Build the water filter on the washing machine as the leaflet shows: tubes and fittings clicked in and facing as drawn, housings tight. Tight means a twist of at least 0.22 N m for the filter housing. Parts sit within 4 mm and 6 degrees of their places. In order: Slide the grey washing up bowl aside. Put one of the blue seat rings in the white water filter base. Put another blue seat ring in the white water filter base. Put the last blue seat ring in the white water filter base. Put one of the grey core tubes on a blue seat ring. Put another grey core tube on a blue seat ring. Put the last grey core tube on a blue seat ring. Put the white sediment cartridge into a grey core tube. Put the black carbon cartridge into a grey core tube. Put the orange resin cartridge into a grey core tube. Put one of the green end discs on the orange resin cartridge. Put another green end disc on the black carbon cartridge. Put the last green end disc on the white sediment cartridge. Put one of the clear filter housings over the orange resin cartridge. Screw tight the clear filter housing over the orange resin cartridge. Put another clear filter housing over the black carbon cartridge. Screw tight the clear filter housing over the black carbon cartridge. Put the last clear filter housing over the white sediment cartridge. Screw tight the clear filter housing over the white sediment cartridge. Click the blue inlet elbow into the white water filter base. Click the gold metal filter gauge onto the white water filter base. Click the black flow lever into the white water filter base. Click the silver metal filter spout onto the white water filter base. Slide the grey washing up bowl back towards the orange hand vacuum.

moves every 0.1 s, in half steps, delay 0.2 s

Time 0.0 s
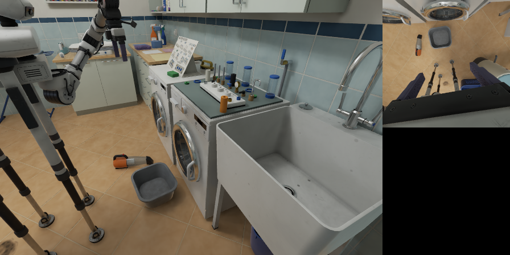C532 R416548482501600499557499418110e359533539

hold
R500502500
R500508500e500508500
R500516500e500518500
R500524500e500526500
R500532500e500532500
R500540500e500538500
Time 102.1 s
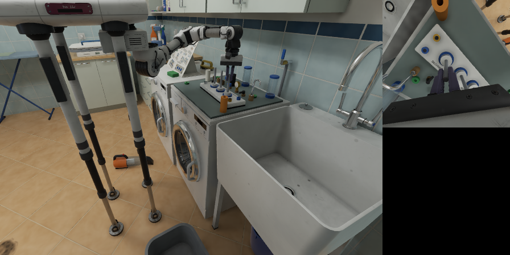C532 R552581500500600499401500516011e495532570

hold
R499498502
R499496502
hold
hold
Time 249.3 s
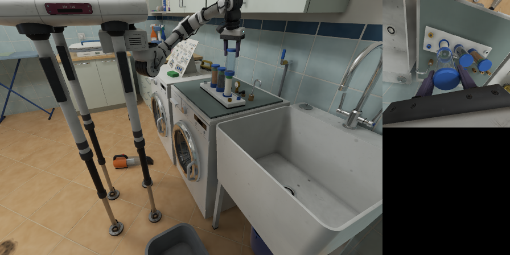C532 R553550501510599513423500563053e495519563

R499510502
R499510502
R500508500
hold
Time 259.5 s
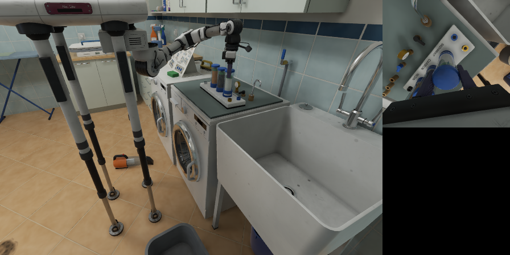C532 R552575500501600500455500411053e497537570

R501502496499608502500e501496498
R501502496499608502500e503502499
R501502496499608502500e501496498
R501502496499610502500e503500497
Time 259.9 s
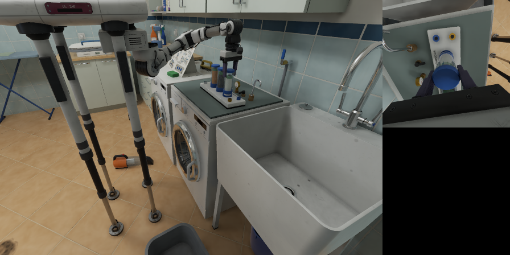C532 R552575500501600500404500472053e497537570

R500502496499610502500e501494496
R500502496501608503500e503500497
R500502496501608503500e503498497
R499502497501608503500e501496498
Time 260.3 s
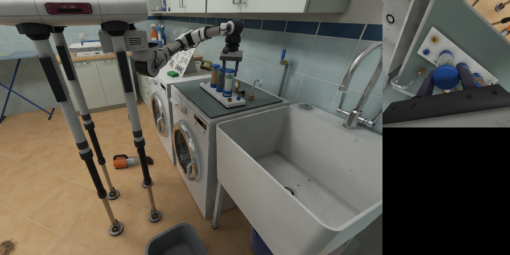C532 R552575500501600500414501551053e497536570

R499502497501610503500e507510498
R499502497501610503500e503498497
R499502497502608501500e501496498
R499502497502608501500e507512498
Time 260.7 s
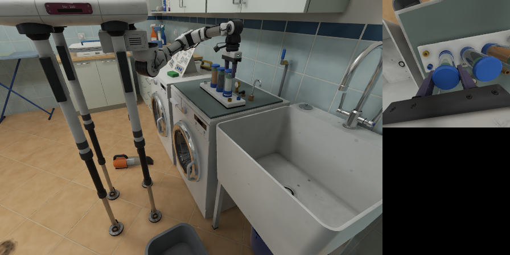C532 R553575500501600499479501598053e497537570

R498502499502602501500
R498502499502564501500
R498500499502522501500
hold
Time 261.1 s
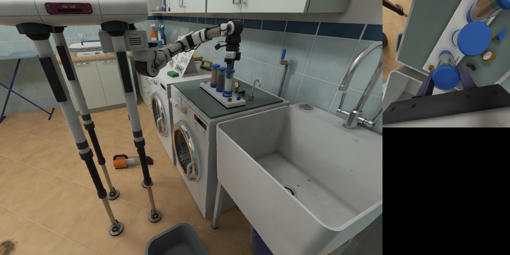C532 R552576500500600499552500586053e499541570

hold
R498500499502500501512
hold
hold
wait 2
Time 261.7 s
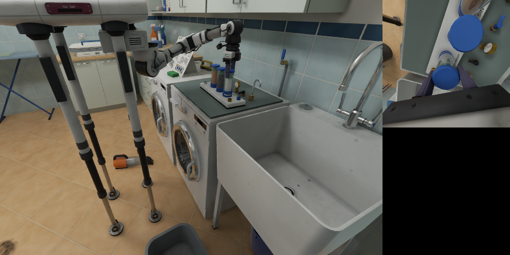C532 R552576500500600499555500583054e499541570

hold
R502500501500486500500
R502500501500462500500e494484500
R499500502500434500500
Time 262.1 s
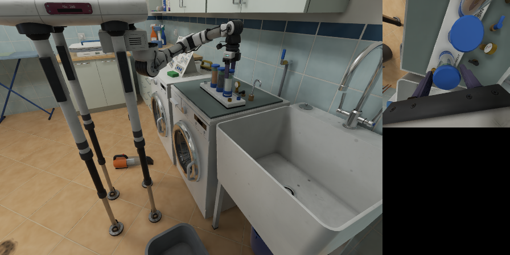C532 R552576500500600500554500584065e499541569

R500500500500406500500e487468500
R500500500500390500500
R500500500500386500500e486464497
R500500500500384500500e482458496
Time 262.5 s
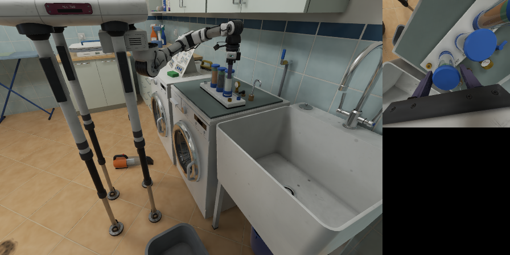C532 R552576500500600500500500600065e497535569

R500500500500384500500
R498500499500384500500e492484497
R500500500500384500500
R500500500500384500500e501504503
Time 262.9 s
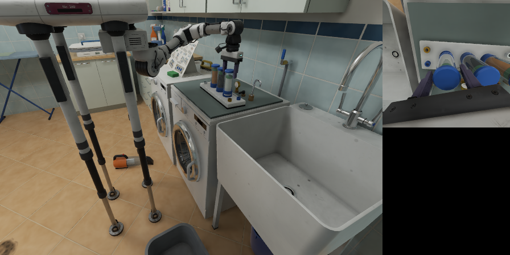C532 R552576500500600499423500564065e494528569

R500500500500384500500
R500502500499384502500e501506503
R500500500500384500500
R501500498500384500500e499504502
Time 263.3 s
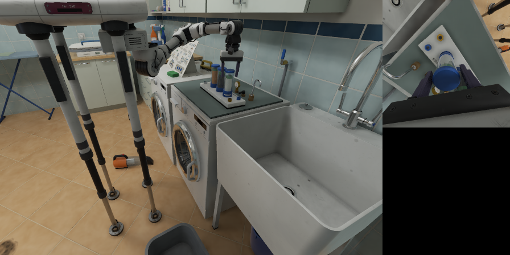C532 R552576500500600499402500482065e494528569

R500498500500384500500e501508503
R502500501500384500500e504508501
R502500501500384500500e500498500
R500500500500384500500e500500500
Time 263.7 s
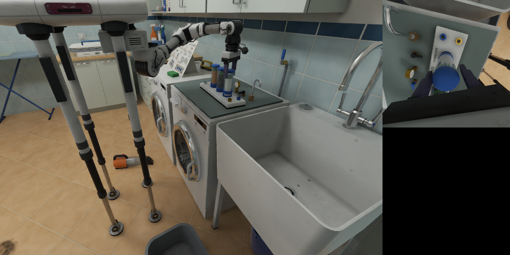C532 R552576500501600499451499413065e494529569

R500500500499384502500e498498499
R500500500499384502500e500500500
R500500500500384500500e500498500
R500500500500384500500e500500500
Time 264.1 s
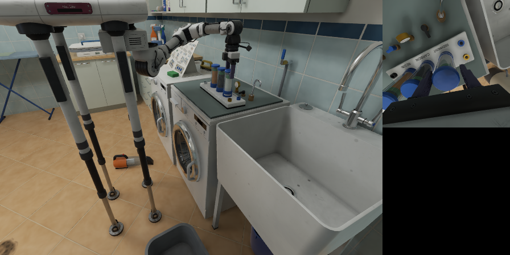C532 R553576500501600499536499407065e494528569

R500500500500384500500e501498498
R500500500500384500500e501498498
R500500500500384500500
R500500500500410500500
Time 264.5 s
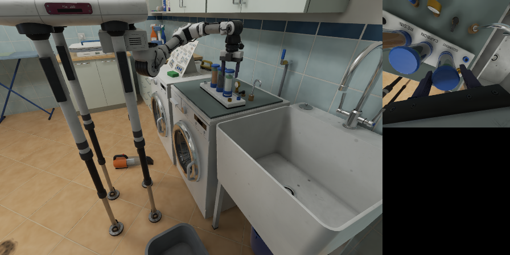C532 R552576500501600500595499468065e494528569

R499500502500456500500
hold
R500500500
hold
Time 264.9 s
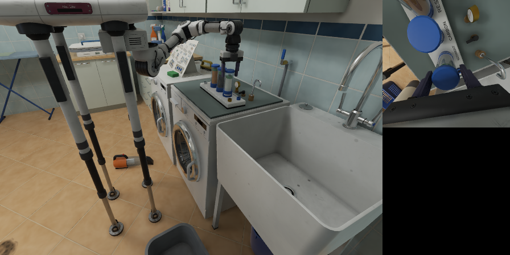C532 R552576500501600500598499520065e492525568

R500500500500500500460
R500500500500500500460
R500500500500500500460
R500500500500500500460
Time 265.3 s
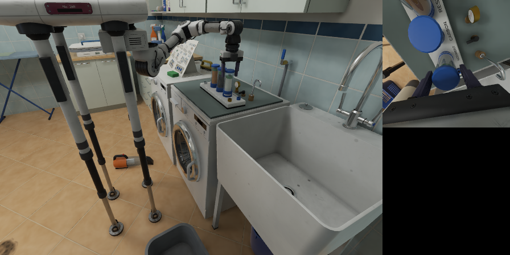C532 R552576500501600500598499520059e492525568

R500500500500500500490
R500500500500500500490
R500500500500512500490
R500500500500534500500
R500500500500562500500
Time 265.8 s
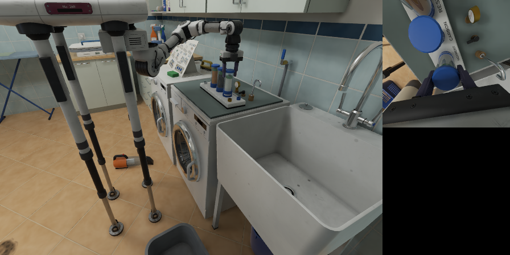C532 R552576500501600500598499518053e493525568

R500500500500588500500e513530505
R502500501500602500500
R503500499502606501500
R503500499502608501500e515532501
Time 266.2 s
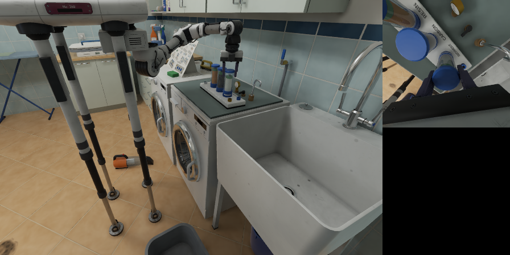C532 R552576500501600500594499466053e495532570

R502500501502608501500e511524500
R502500501502606501500e503500497
R502500501502606501500e503498497
R503500499502608501500e503500497
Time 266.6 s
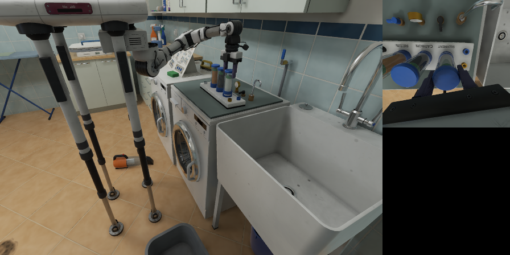C532 R552576500501600499540499408053e497537570

R503500499502608501500e501494496
R503500499502608501500e503498497
R503500499503608499500e499490497
R503500499503608499500e501494496
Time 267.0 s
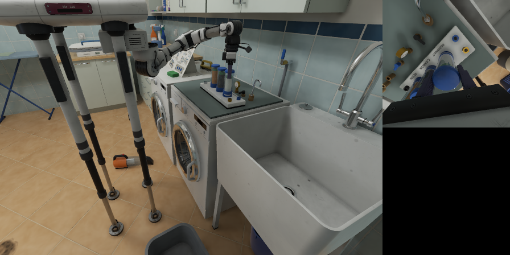C532 R552576500501600499461499408053e497537570

R503500499503606499500e503500497
R503500499503606499500e501496498
R503500499503608499500e505504498
R503500499503608499500e501496498
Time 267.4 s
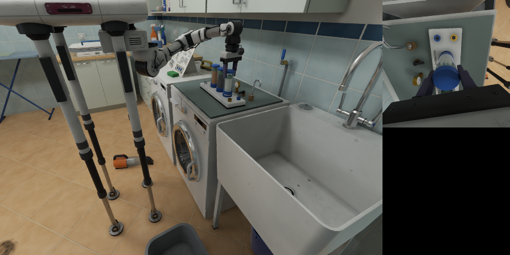C532 R552576500500600499407500464053e497537570

R503500499501608498500e498494499
R501500498501608498500e498496499
R501500498501608498500e498494499
R501500498501608498500e502506501
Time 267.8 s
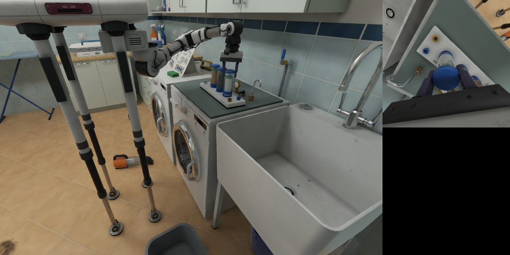C532 R552576500500600500410500544053e497537570

R501500498501608498500e500498500
R501500498500608500500e497496501
R501500498500606500500e501498498
R501500498500606500500e498496499
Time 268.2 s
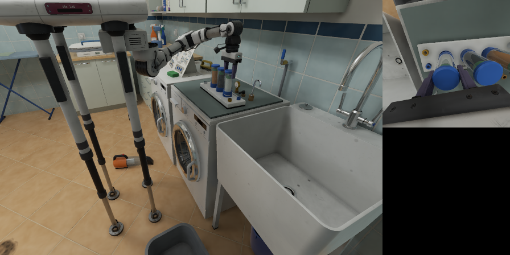C532 R552577500501600500470500595053e497537570

R501500498500608500500e502506501
R501500498500584500500
R500500500500540500500
hold
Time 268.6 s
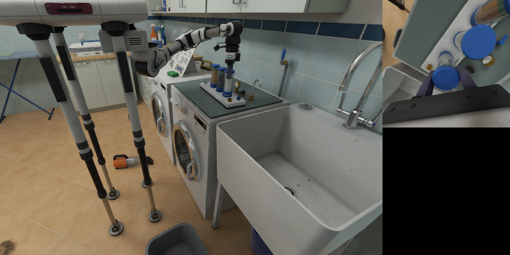C532 R552577500501600500547500588053e498539570

hold
R500500500500500500512
hold
hold
hold
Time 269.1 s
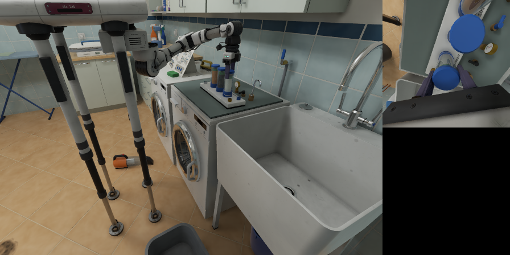C532 R552577500501600499555500583053e498539570

R500500500500496500500
R500500500500476500500
R500500500500450500500e494480498
R500500500500420500500
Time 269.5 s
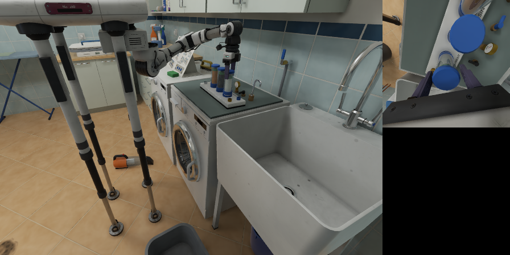C532 R552577500501600499552500585065e498539570

R500500500500396500500e486464497
R500500500499386502500
R500498500500384500500e483458494
R500500500500384500500e489470496
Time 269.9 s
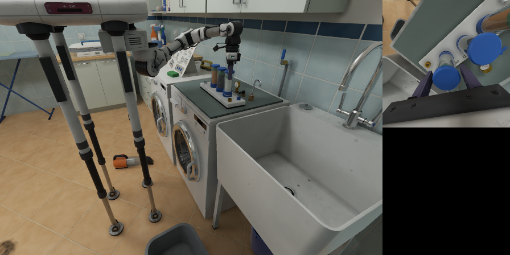C532 R552577500501600500490500599065e495532569

R500500500500384500500e496490500
R500500500498384499500e500500500
R500500500500384500500e499504502
R500500500500384500500e500500500
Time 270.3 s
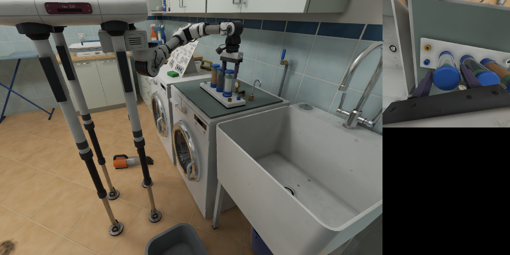C532 R552577500500600500417501556065e494528569

R500500500500384500500e497498501
R500500500500382500500e497498501
R500500500498382499500e499502502
R500500500498384499500e499502502
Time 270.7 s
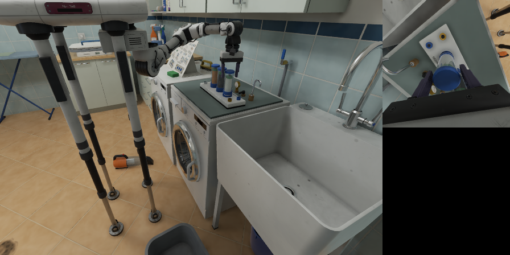C532 R552577500501600499404500472065e494528569

R500500500499384502500e500500500
R500500500499384502500e504508500
R500500500500384500500
R500500500500384500500e502504501
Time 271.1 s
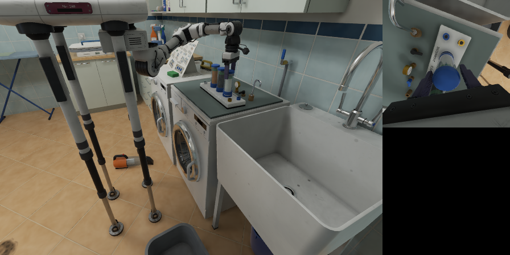C532 R552577500501600499461499408065e494529569

R500500500500384500500
R502502501498384499500e498496499
R500500500498384499500e500500500
R500500500500384500500e499502502
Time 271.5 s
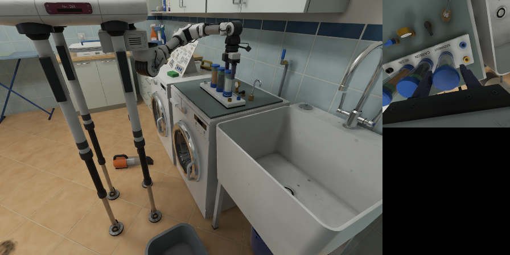C532 R553577500501600499546499411065e493528569

R500500500500384500500e501500498
R500500500500384500500
R500498500498392499500e498496499
R500498500498432499500
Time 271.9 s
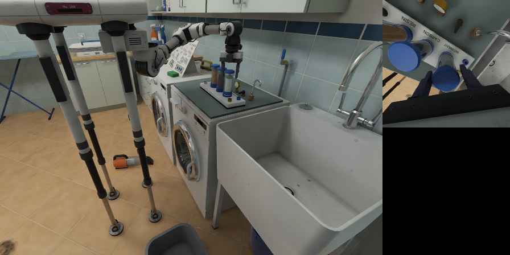C532 R553577500502600500598498479065e493527569

R500502500499476502500e506510502
hold
R500500500
R500500500501500498460
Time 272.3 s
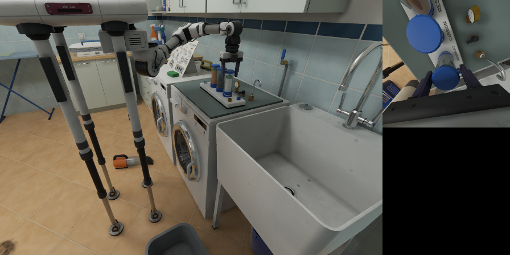C532 R552577500501600500598499520065e494528569

R500500500500500500460
R500500500500500500460
R500500500500500500460
R502500501500500500490
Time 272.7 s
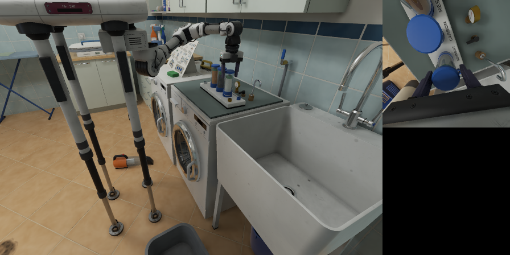C532 R552577500501600500598499520053e494528569

R502500501501500498490
R502500501500504500490
R502500501500524500500
R502500501500548500500
R502500501500574500500
